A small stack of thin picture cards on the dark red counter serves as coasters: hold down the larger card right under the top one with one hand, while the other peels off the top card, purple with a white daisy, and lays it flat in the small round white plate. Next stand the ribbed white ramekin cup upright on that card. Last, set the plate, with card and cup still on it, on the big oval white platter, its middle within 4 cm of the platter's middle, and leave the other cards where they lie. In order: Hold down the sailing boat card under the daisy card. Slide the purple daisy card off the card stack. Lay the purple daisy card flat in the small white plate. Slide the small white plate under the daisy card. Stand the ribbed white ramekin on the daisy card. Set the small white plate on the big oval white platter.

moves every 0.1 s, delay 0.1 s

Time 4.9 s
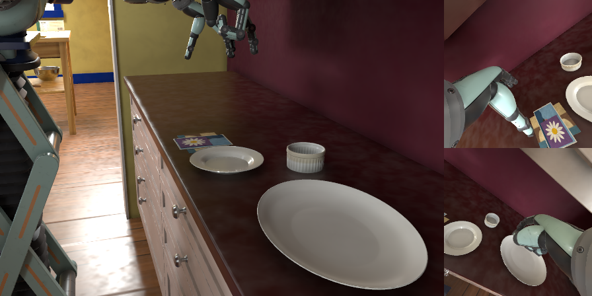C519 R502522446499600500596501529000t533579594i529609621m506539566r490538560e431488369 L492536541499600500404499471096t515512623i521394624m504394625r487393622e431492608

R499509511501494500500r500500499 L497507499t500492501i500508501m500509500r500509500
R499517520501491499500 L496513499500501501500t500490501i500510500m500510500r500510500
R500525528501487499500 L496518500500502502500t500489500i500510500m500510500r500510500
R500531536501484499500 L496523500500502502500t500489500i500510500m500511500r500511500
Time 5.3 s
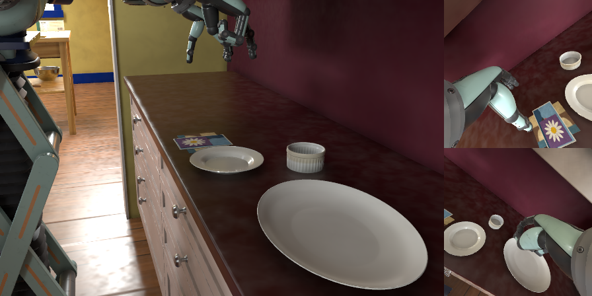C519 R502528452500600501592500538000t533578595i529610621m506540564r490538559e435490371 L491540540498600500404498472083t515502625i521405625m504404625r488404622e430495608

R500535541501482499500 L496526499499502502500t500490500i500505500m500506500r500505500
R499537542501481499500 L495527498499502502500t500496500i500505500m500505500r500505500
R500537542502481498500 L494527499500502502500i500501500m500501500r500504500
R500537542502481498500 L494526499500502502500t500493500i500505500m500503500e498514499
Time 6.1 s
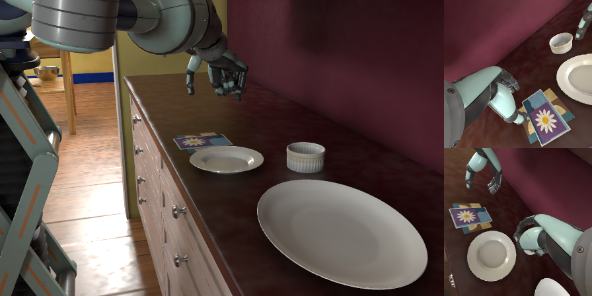C519 R503559488501600505558496581000t533578595i529610621m506540564r490538559e458505390 L488563540492600499403492479059t515489625i521416625m504415625r488415622e428506609

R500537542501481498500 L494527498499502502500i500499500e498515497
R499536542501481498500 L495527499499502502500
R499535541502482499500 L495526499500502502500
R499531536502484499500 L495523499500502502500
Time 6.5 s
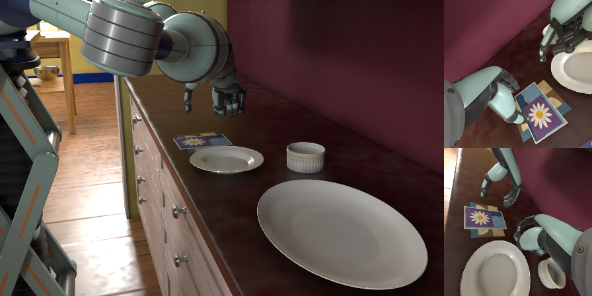C519 R504576506501600507533493594000t533578595i529610621m506540564r490538559e466514406 L486575539489599498402488482060t515490625i521415625m504415625r488415622e427512608

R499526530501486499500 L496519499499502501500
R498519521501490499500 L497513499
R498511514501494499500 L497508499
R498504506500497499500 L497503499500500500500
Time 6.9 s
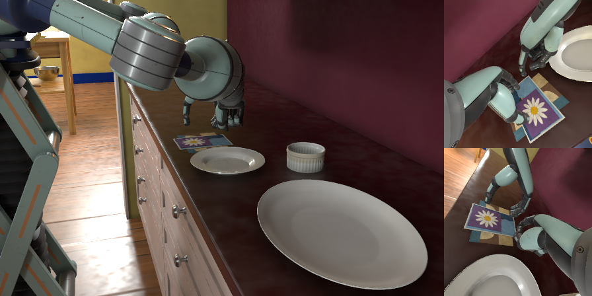C519 R505586518500600508515492598000t533578595i529610621m506540564r490538559e470519417 L485582539487599498402487484060t515490625i521415625m504415625r488415622e425516608

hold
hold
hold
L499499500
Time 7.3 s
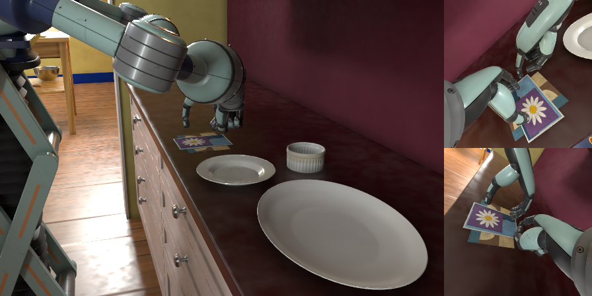C519 R505587519501600508513492599000t533578595i529610621m506540564r490538559e470520418 L485583539487599498402487484060t515490625i521415625m504415625r488415622e425516608

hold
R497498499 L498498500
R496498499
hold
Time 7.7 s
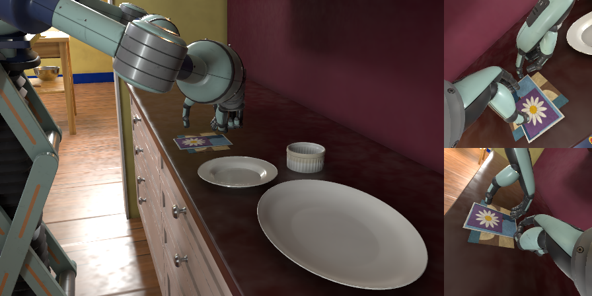C519 R504587519501600508513492599000t533578595i529610621m506540564r490538559e470520417 L485583539487599498402487484060t515490625i521415625m504415625r488415622e425516608

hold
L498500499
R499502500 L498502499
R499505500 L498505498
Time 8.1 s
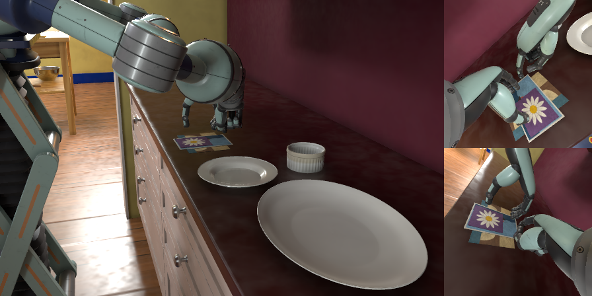C519 R504587519501600508513492599000t533578595i529610621m506540564r490538559e470520417 L485583539487599498402487484060t515490625i521415625m504415625r488415622e425516608

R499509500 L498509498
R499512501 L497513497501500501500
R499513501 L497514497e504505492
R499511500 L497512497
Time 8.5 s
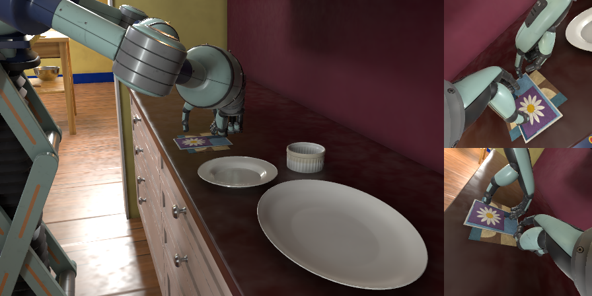C519 R505591519501600508513492599000t533578595i529610621m506540564r490538559e469522419 L484587538486599498402486484060t515490625i521415625m504415625r488415622e425519606

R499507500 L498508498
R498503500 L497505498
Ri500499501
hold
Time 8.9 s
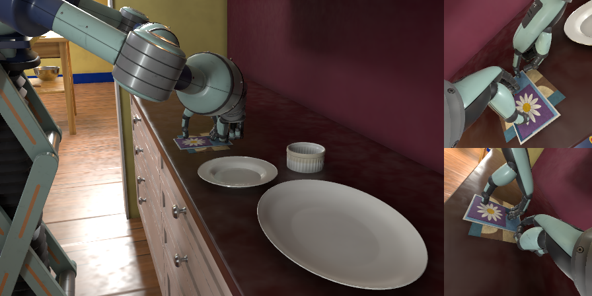C519 R505594519501600509513491599000t533578595i529610621m506540564r490538559e469523420 L484590538487599498402487484060t515490625i521416625m504415625r488415622e425520606

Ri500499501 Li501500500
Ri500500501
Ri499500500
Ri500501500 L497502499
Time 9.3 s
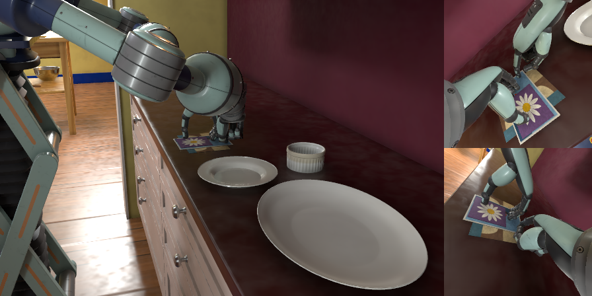C519 R505594519501600509513491599000t533578595i529610622m506540564r490538559e469523419 L484590538487599498402487484060t515490625i521416625m504416625r488415622e425520606

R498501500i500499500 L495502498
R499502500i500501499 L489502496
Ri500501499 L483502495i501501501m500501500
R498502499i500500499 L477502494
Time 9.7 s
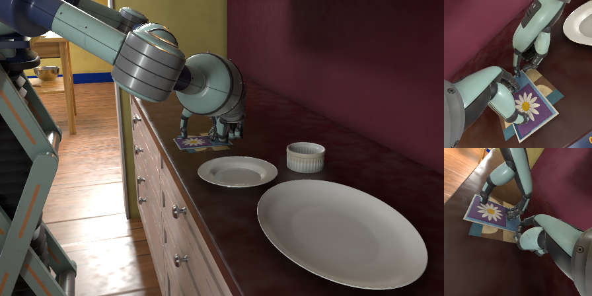C519 R505594519501600509513491599000t533578595i529610621m506540564r490538559e469524419 L482590537487599498402487484061t515490625i521414625m504415625r488415622e425521606

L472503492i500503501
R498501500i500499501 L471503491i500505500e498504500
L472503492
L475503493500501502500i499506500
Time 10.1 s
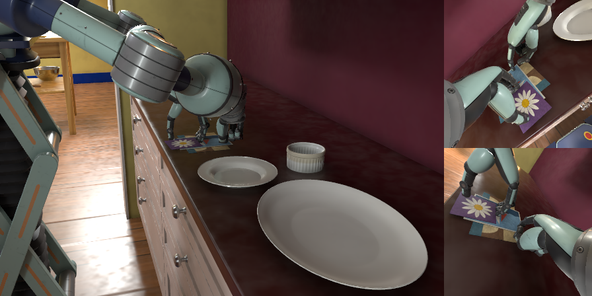C519 R505594519501600509513491599000t533578595i529611621m506540564r490538559e469524419 L472590534488599498402487484061t515490625i522414626m504416625r488415622e423522607

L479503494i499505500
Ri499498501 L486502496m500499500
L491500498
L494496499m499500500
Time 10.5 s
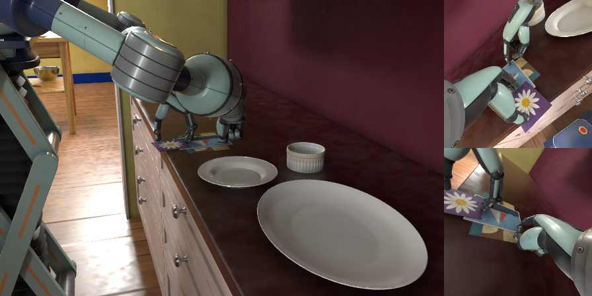C519 R505594519501600509513490599000t533578595i529610621m506540564r490538559e469524419 L465590532487599498402487484060t515490625i521415626m504416625r488415622e422524607

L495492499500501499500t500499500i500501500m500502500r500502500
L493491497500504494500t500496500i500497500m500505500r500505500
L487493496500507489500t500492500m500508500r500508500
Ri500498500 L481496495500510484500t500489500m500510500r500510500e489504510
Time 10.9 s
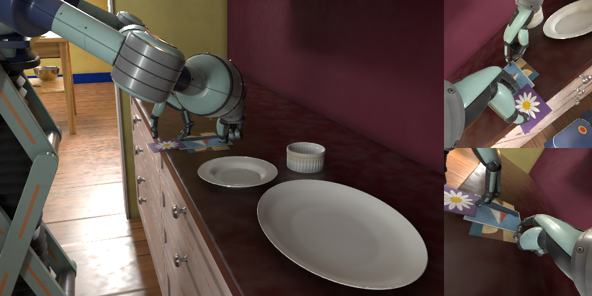C519 R505594519501600510513490599000t533578595i529610621m506540564r490538559e469524419 L463587531492600498401492488056t515488625i521417626m504418625r488419622e420524609

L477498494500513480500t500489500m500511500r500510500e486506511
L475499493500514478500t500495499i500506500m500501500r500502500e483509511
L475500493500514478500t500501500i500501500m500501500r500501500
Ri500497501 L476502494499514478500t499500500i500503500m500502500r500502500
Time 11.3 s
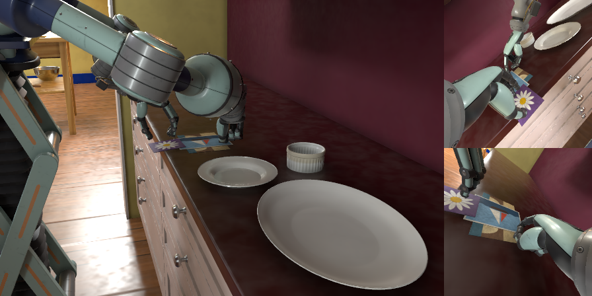C519 R505594519501600510513490599000t533578595i529610621m506540564r490538559e469524419 L456586529517598497402518504041t515478625i521416626m504428625r488428622e416527612

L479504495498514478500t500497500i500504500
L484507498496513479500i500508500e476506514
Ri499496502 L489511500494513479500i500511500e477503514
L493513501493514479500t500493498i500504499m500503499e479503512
